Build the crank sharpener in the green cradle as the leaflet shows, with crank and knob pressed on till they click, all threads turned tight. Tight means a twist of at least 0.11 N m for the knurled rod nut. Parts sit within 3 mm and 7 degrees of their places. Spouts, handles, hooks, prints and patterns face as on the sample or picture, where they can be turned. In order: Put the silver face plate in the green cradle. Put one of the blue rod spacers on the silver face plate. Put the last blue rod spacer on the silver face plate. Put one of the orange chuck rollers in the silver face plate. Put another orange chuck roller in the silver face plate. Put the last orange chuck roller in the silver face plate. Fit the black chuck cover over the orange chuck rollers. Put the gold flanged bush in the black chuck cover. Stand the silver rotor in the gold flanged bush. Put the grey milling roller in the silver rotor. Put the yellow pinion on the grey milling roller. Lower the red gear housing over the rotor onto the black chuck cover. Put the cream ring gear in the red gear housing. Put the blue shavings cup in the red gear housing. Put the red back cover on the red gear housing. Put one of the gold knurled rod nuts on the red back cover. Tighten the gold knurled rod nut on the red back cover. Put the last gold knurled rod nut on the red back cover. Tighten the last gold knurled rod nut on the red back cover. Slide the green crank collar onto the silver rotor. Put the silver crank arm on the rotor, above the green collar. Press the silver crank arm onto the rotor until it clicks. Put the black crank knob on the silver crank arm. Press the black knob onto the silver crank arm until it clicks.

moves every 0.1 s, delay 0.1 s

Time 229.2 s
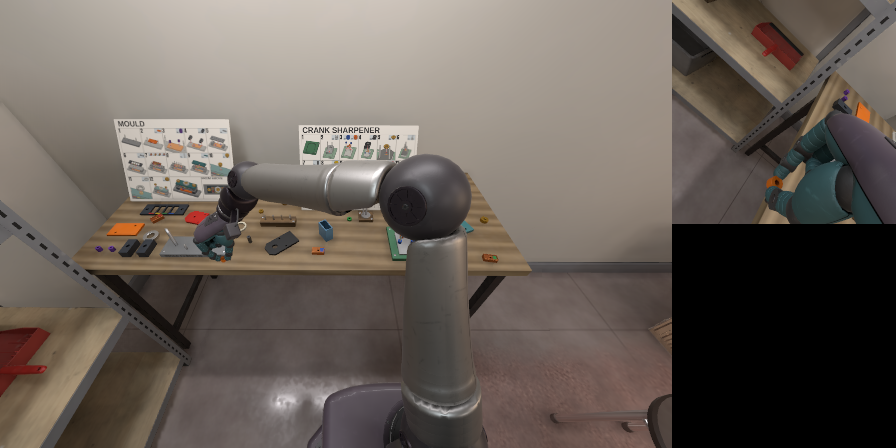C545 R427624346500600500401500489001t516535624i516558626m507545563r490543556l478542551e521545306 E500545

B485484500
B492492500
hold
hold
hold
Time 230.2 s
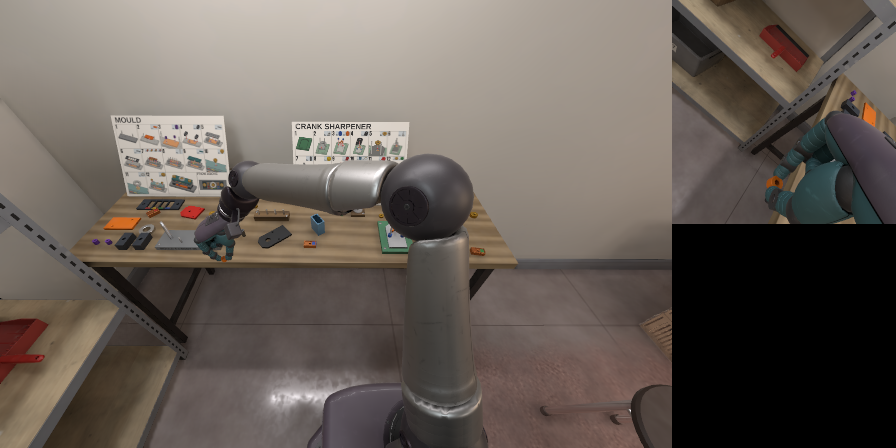C545 R428623346500600500401500489001t516535624i516558626m507545563r490543556l478542551e524545304 E500545

R554490522500504500500
R563493527500504500500
R567496529500504500500
R569497531500504500500t501511497
R569499531500504500500
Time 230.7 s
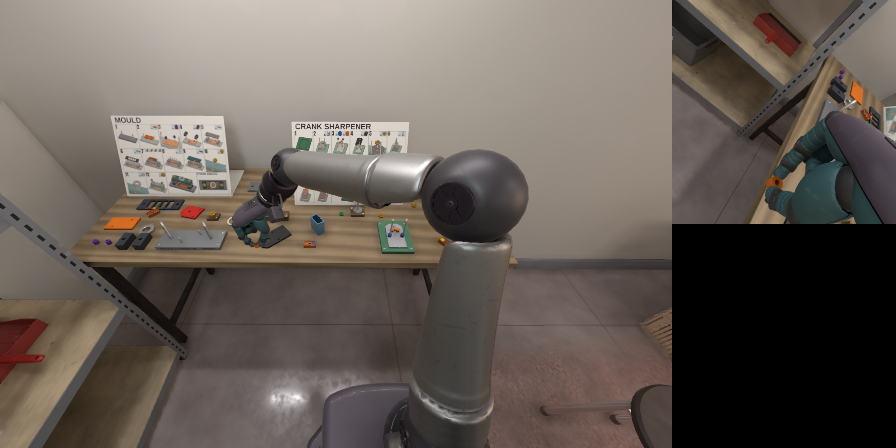C545 R450620356500600500400500494001t516535624i516558626m507545563r490543556l478542551e534541300 E500545

R569500532
R569501531500502500500
R569501532500502500500
R569502532500502500500
R569503532500502500500t501512496
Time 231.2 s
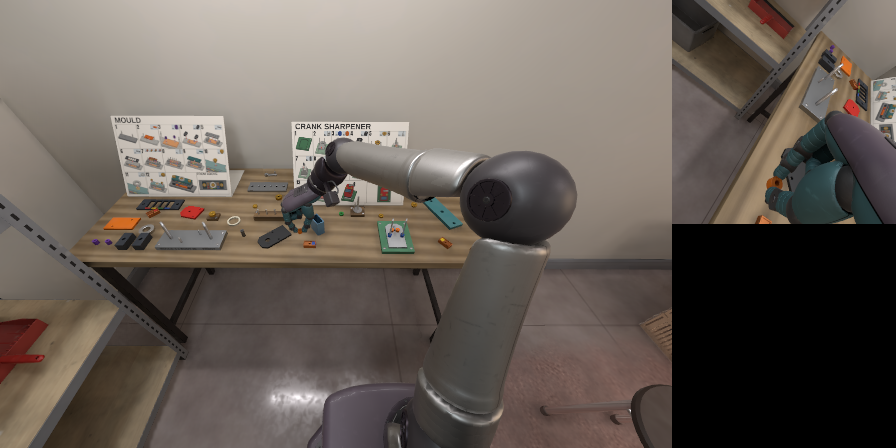C545 R476621368500600500400500498001t516535625i516558626m507545562r490543556l478542551e544541299 E500545

R569504532
R569505532
R569506532500501500500
R568508532
R568510531
